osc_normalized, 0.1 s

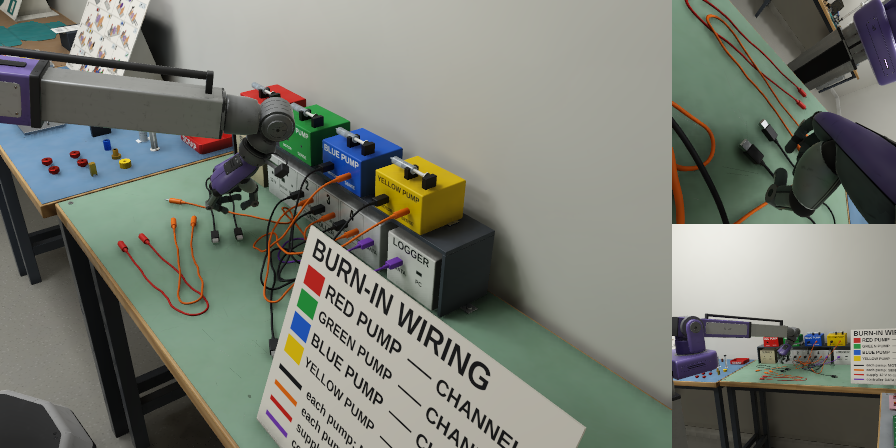R 710 26 847, 8 29 -96, -99 -9 -11, 9, tips 17 28 104, 18 68 105, 6 36 87, -9 32 78, -18 32 70. Base. Camera 699 -1198 1530, 15 85 -51, 98 -18 -1

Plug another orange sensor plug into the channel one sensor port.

[-0.001, -0.016, -0.071, 0.001, 0.022, 0.007, 0.81, 0.000, 0.000, 0.000, 0.000, 0.000, 0.000, 0.000, 0.000, 0.000, 0.000, 0.000, 0.000, 0.000, 0.000, 0.000, 0.000, 0.000, 0.000]
